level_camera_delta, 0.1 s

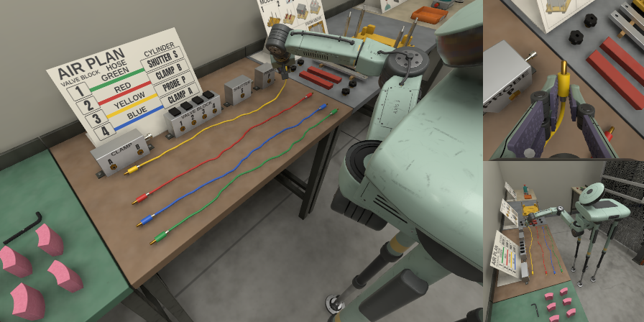R 166 524 971, 23 75 62, 97 -24 -8, 13. Base. Camera 608, -2 74 67, 100 2 0

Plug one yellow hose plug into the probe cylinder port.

R498499495494488487487
